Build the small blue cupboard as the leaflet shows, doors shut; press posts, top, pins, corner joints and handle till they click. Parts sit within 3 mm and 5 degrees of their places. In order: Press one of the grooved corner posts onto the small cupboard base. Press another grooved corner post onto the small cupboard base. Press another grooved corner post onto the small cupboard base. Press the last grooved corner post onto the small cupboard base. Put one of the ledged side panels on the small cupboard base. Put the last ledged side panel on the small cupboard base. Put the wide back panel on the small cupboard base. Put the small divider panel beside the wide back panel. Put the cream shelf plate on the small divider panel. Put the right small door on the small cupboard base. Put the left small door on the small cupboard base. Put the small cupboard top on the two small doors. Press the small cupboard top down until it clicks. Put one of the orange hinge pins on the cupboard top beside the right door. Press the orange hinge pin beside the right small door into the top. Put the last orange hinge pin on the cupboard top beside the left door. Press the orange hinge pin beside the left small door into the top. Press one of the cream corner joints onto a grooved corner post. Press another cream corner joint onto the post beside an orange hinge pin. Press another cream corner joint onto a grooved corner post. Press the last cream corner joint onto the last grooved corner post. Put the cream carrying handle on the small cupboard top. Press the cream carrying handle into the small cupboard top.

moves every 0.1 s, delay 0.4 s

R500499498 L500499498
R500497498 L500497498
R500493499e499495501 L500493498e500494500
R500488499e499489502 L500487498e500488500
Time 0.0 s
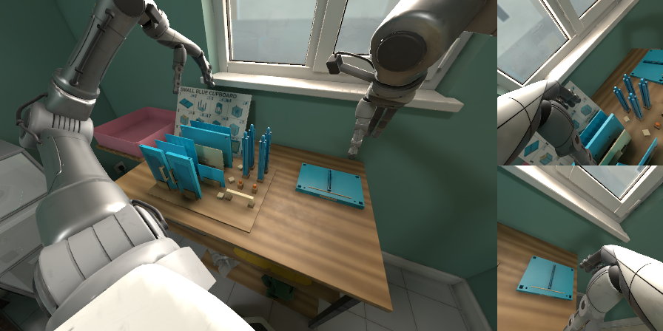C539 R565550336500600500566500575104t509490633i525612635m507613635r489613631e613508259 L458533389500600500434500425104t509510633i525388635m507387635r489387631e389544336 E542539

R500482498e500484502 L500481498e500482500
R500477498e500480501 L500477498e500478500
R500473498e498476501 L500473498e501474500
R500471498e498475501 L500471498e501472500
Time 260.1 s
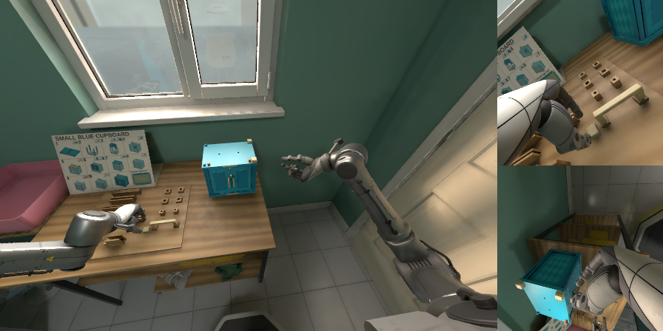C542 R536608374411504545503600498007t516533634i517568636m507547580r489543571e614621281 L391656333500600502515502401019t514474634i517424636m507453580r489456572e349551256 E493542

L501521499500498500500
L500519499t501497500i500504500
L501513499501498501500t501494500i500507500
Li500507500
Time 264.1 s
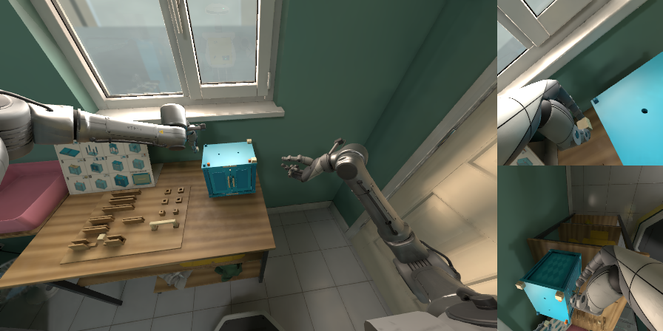C542 R536608374411504546503600498007t516533634i517568636m507547580r489543571e613621280 L440611406500600502515502401008t516467634i518434636m507451568r489453560e390532310 E493542

L503501504
L501502502
L500502501
hold
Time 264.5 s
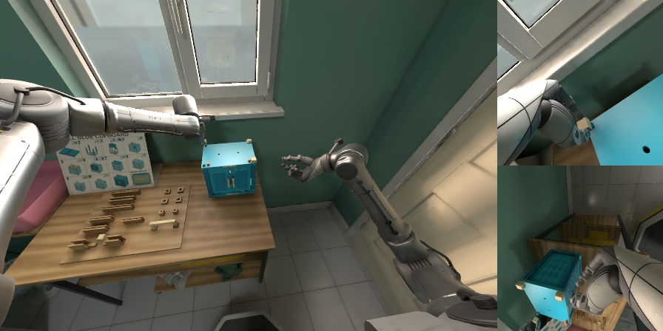C542 R536608374411504545503600498007t516533634i517568636m507547580r489543571e613621280 L446609416500600502514502401008t516467634i518435636m507451568r489453560e401532316 E493542

hold
hold
hold
hold
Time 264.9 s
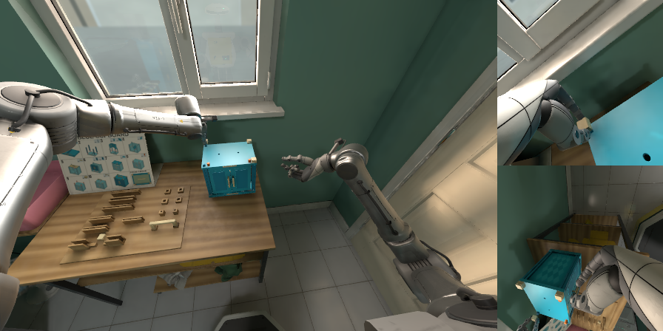C542 R536608374411504545503600498007t516533634i517568636m507547580r489543571e613621280 L447610417500600502514503401008t516467634i518435636m507451568r489453560e403534318 E493542

L498499498
hold
L498499498
hold
L499499498
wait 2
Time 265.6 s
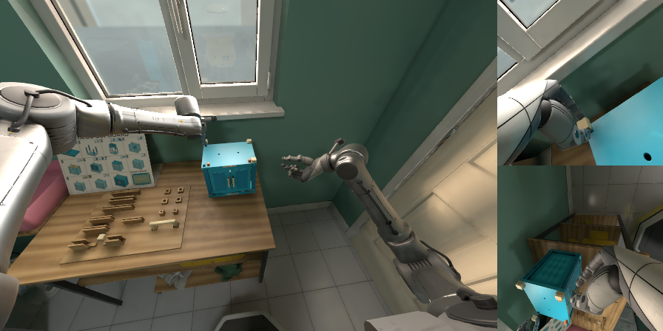C542 R536608374411504545503600498007t516533634i517568636m507547580r489543571e613621280 L447610417500600503514503401008t516467634i518435636m507451568r489453560e403534317 E493542

L499500498
L499501498500499500500
L500502499500498500500
L500503499500498500500
L500505499
L499508498500500501500
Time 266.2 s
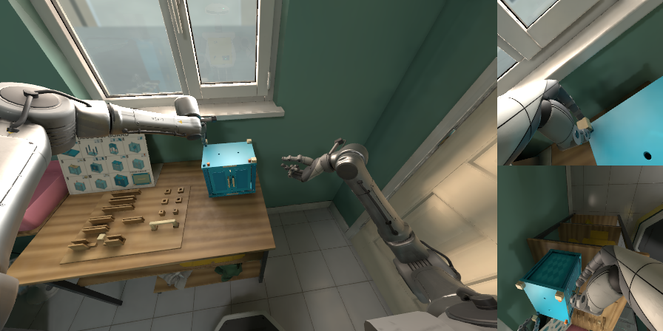C542 R536608374411504545503600498007t516533634i517568636m507547580r489543571e613621280 L446610417500600503515503401008t516467634i518435636m507451568r489453560e403534317 E493542

L499511498
L500512498500501500500
L500513498
L499511498
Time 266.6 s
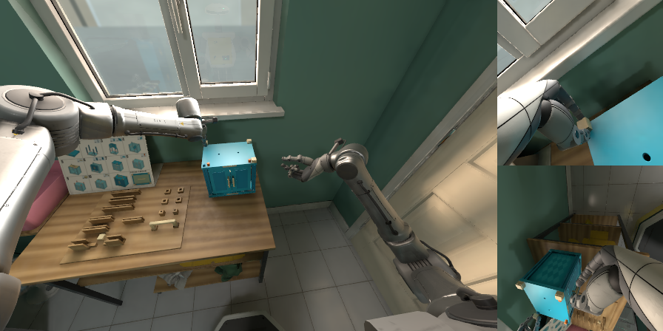C542 R536608374411504545503600498007t516533634i517568636m507547580r489543571e613621280 L446612417499600502517502401008t516467634i518435636m507451568r489453560e403535318 E493542

L499506499
L499501499t502482494i503521492e503499501
L499497498t502482494e503495501
L499496498t502481494
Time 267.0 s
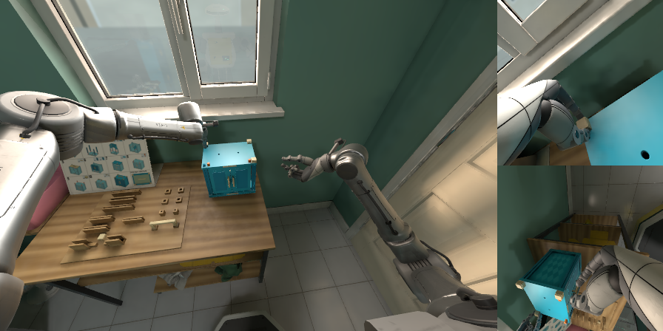C542 R536608374411503545503600499007t516533634i517568636m507547580r489543571e613621281 L447615418499600503516503401007t516466634i517434636m507451568r489453560e403538319 E493542

L499496498t502481494
Lt502481494i503520493
Lt502481494
Lt502481494
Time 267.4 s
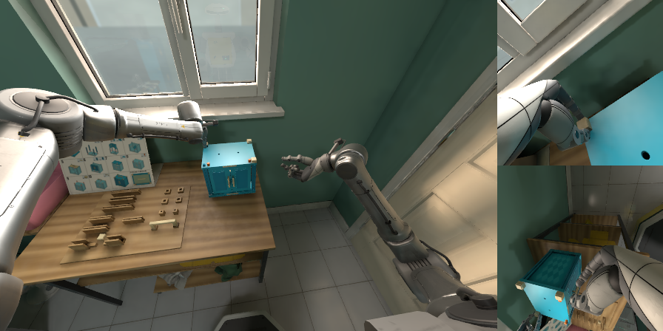C542 R536609374411504545503600498007t516533634i517568636m507547580r489543571e613621280 L447615417499600502516502401008t516467634i517434635m507451568r489453560e404537318 E493542

L499496498t501490497i502510497
Lt500500499i501500500
L499495498t500501500i500499500
hold
Lt500501500i499500499
Li500500499
Lt499504500i499496499m500500501r500500501
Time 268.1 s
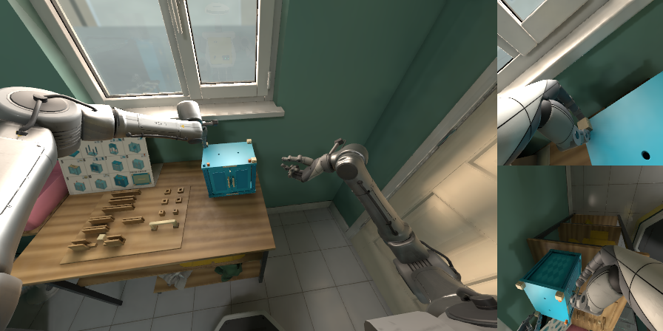C542 R536608374411504545503600498007t516533634i517568636m507547580r489543571e613621279 L447614417499600502516502401010t516468634i517433636m507451568r489453560e404536318 E493542

Lt499505500i499492500m500500502r500502505
Li500494500m500502507r500503507
Lt500501500i500498500m500502509r500502507
L499496499m500501508r500501505
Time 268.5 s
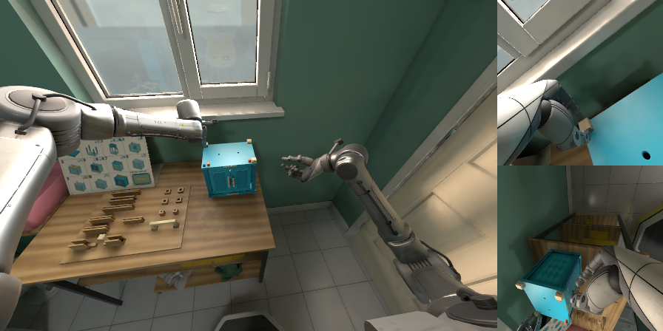C542 R536609374411504545503600498007t516533634i517568636m507547580r489543571e613621280 L446614417499600502516502401012t515469634i517431635m507451568r489453560e403536318 E493542

L499488499m500501504r500500504
L497483496500496501500m500500502
L493486492499490502500m500499502
L486496485497485502500t500501500i500499500
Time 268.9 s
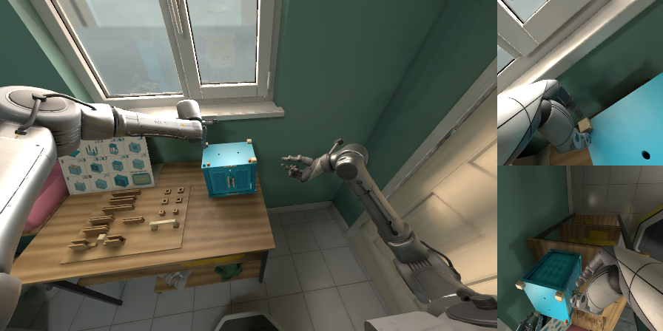C542 R536608374411504545503600498007t516533634i517568636m507547580r489543571e613621280 L447614417499600502516502401018t515473634i516425635m507453576r489456568e404536318 E493542

L476506477496482503500
L467513470496481503500e488498494
L462518465497482503500e482497490
L460519463497484503500
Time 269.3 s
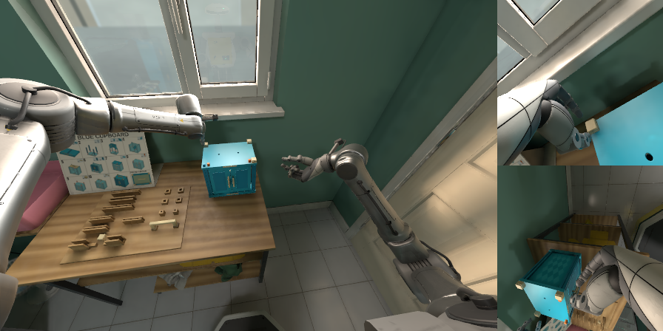C542 R536608374411503545503600498007t516533634i517568636m507547580r489543571e613621280 L445609415497600501524502403018t515473634i516425635m507453579r489456571e403532318 E493542

L459520462497486503500
L458520461496487502500
L458521461496488502500
L459521461497488502500e477505485
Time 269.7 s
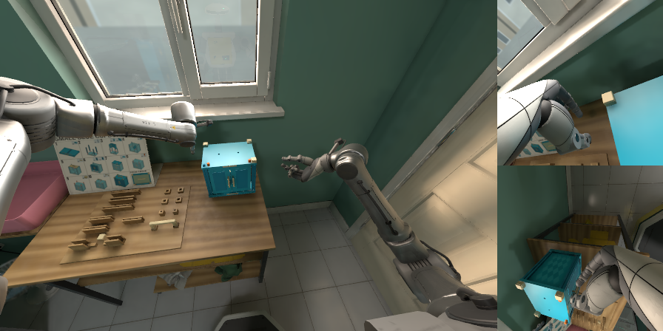C542 R536608374411503545503600498007t516533634i517568636m507547580r489543571e613621280 L432614403494600496548499412020t515474634i516424635m507453580r489456571e398530314 E493542

L459520462497489502500e479504485
L459519462497489502500e479505484
L459519462497489502500e479506483
L460519462498489502500e479507482
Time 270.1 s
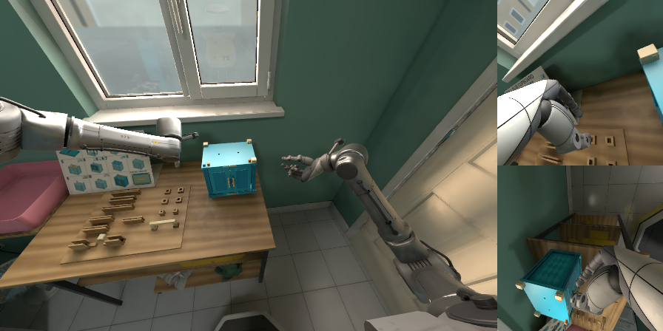C542 R536608374411504545503600498007t516533634i517568636m507547580r489543571e613621280 L415622387493599491563498422020t515474634i516424635m507453580r489456571e386532308 E493542

L459519462497489502500e480508482
L459518462497489502500e481506481
L459518462497489502500e482507481
L460518462498488502500e483507481
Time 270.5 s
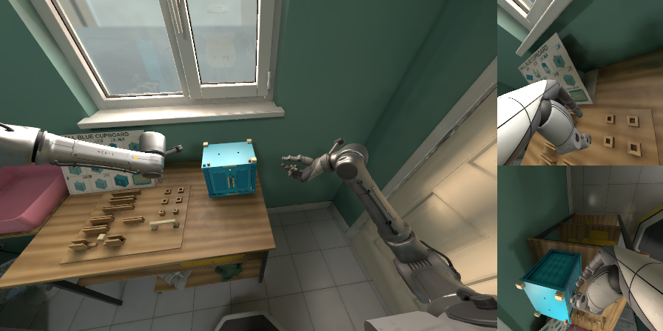C542 R536608374411504545503600498007t516533634i517568636m507547580r489543571e613621280 L399630372492599487574497433020t515474634i516424635m507453580r489456571e377533300 E493542

L460518462498488502500e484506481
L460518462498488502500e486506482
L460518462497487502500
L460517462497486503500
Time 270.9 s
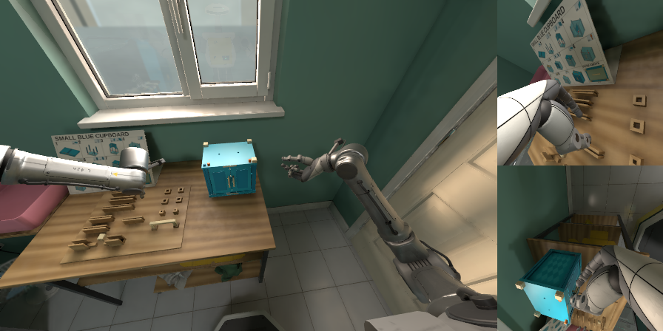C542 R536608374411504545503600498007t516533634i517568636m507547580r489543571e614621280 L382638357492598482584497446020t515474634i516424635m507453580r489456571e368535291 E493542

L460518462497484503500
L462518465497483503500
L468518470496482503500e498509498
L476515478496483503500
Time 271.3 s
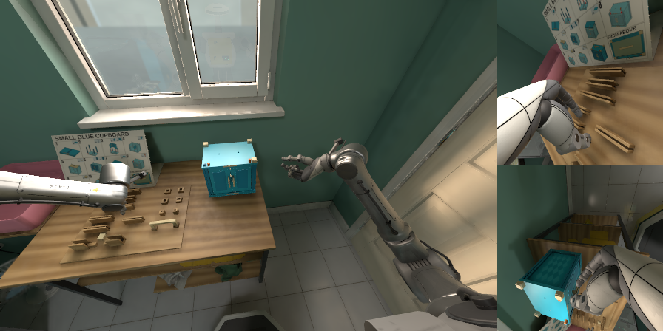C542 R536608374411504545503600498007t516533634i517568636m507547580r489543571e614621280 L366646341493597478592498462020t515474634i516424635m507453580r489456571e361537283 E493542

L487510487497487503500
L494506494498491502500
L498503497499495501500
L500501499500497501500
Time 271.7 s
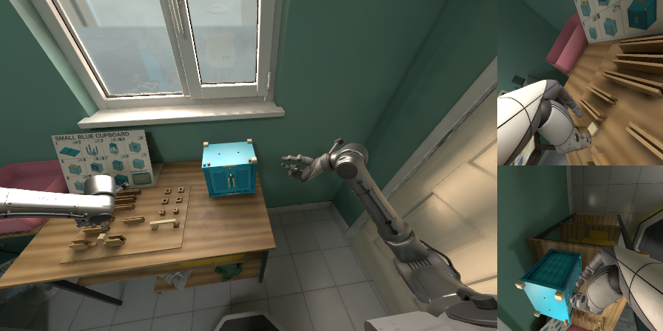C542 R536608374411504545503600498007t516533634i517568636m507547580r489543571e614621281 L352653328496596472599500486020t515474634i516424635m507453580r489456571e358541278 E493542

hold
hold
hold
hold
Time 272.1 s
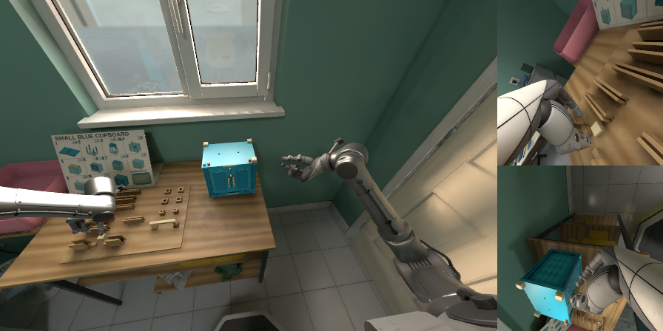C542 R536608374411504545503600498007t516533634i517568636m507547580r489543571e614621280 L349656325497595469600502497020t515474634i516424635m507453580r489456571e359544279 E493542

hold
L501498500
L502498500
hold
L501499499
hold
L500500499
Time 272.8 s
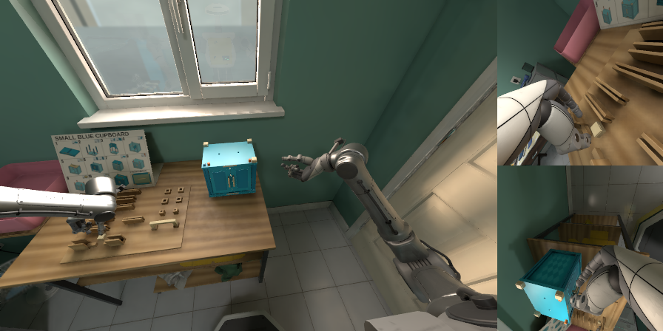C542 R536608374411504545503600498007t516533634i517568636m507547580r489543571e614621280 L349656325497595469600503498020t515474634i516424635m507453580r489456571e359544280 E493542

L501507499500499500500
L501515499500498500500
L501520500500497500500
L501519500500497500500t500499500i500501500
L501513499t501496500i500504500
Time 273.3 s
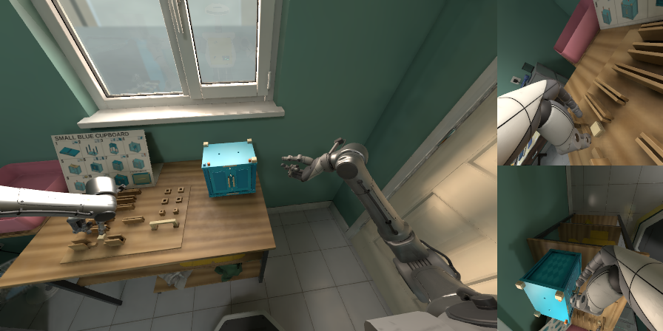C542 R536608374411504545503600498007t516533634i517568636m507547580r489543571e614621280 L349656326497595469600503498020t515474634i516424635m507453580r489456571e359544280 E493542

Lt501492500i500508500
L501500499t501491500i500510500
Lt500498500i500503500
Lt500492498i501508498m500500498r500500498
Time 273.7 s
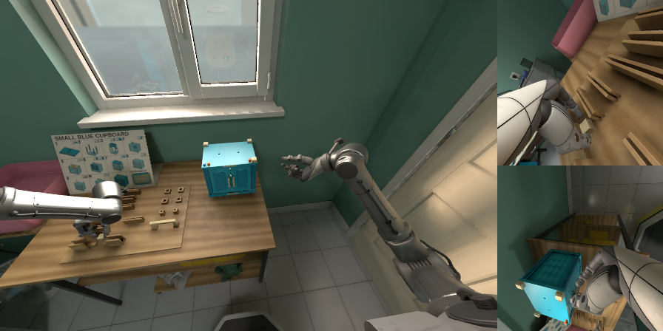C542 R536608374411504545503600498007t516533634i517568636m507547580r489543571e614621280 L349664326498595469600502502019t515473634i516424635m507453580r489456571e361550283 E493542

Lt501485495i502515495m500500496r500500497
Lt501481494i503518494r500500497
Lt501482494i503517494m500500497r500500497
Lt501481494i503519493m500500497r500500497
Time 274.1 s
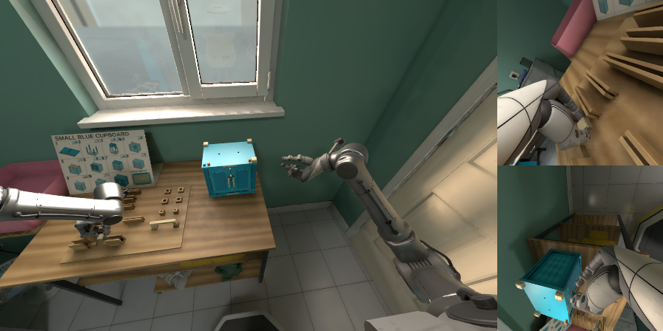C542 R536608374411504545503600498007t516533634i517568636m507547580r489543571e614621280 L349665326498595469600503502009t516467634i516431636m507453580r489456571e361551283 E493542

Lt501481494m500500497r500500497
Lt501481494i503518494m500500497r500499497
L500495499t501481494m500500497r500499497
L500489499t501481494m500500497r500499497
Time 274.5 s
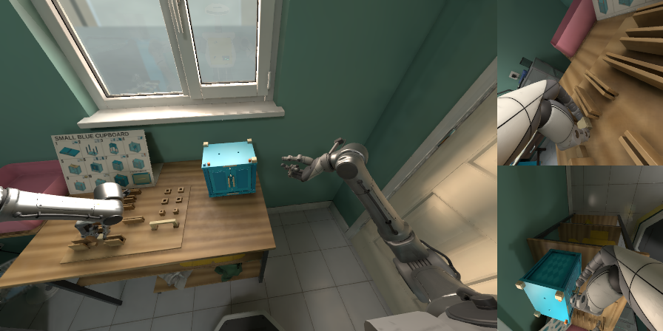C542 R536608374411504545503600498007t516533634i517568636m507547580r489543571e614621280 L349665326498595469600502502007t516465634i517433635m507452575r489456567e361551283 E493542

L500483499t501481494m500500497r500499497e499488499
L501479499t501482494m500500497r500499498
L504476500500504500500t501482494m499499498r500499499
L507476502500509500500t501482494
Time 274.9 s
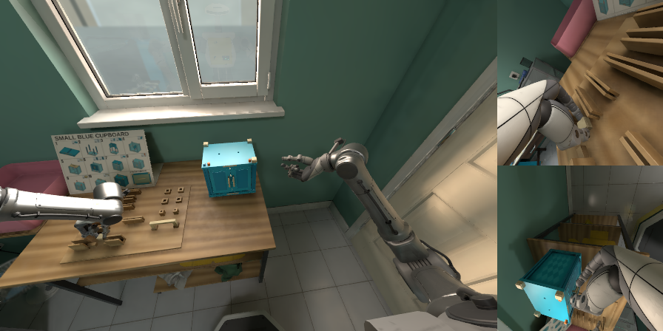C542 R536608374411504545503600498007t516533634i517568636m507547580r489543571e614621280 L349664326498595469600503502007t516465634i517433635m507452571r489455563e361551283 E493542

L515474507500514500500t501482494
L523474511500518500500t501482494
L534474516500519500500t501482494e506486507
L542475520500519500500t501482494e510487513
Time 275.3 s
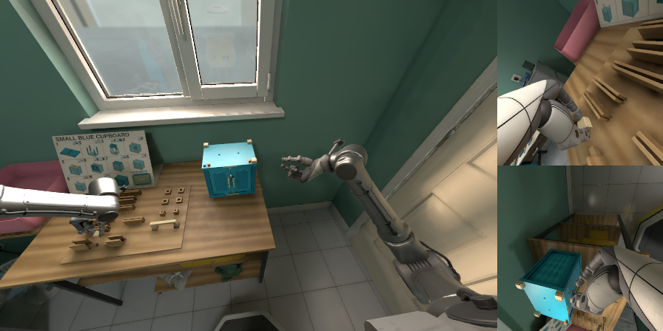C542 R536609374411504545503600498007t516533634i517568636m507547580r489543571e614621280 L350657326497595469600503498007t516465634i517433635m507452568r489454560e360546281 E493542

L547477523499518500500t501482494e513490518
L548478524499516500500t501482494e515492521
L548479523500515500500t501482494e517491522
L548479523500514500500t501482494
